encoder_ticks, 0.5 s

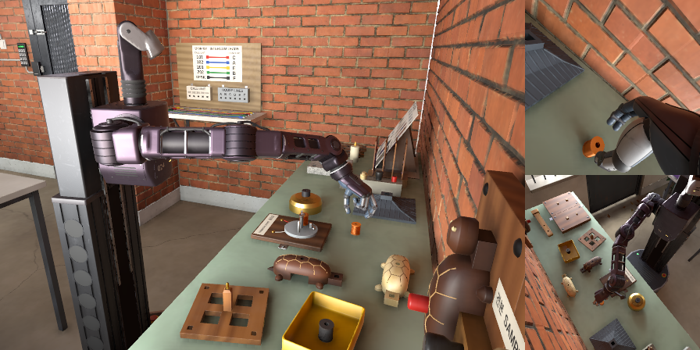R joints 93 -3 -111 40 -107 61 -111, 688 16 67, 0 0 -100, 97 -26 0, 40, tips 12 13 104, 20 66 105, 5 66 105, -8 34 55, -18 33 50. Torso joints 594. Base. Camera 572 -950 506, -15 93 -33, 99 17 1
3103,2012,781,2505,835,2739,782,40,12,13,104,20,66,105,5,66,105,-8,34,55,-18,33,50,594,0,0,2048

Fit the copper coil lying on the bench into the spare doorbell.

3041,2012,822,2486,759,2724,791,34,13,16,104,20,64,105,5,64,105,-8,33,55,-18,33,50,594,0,0,2048
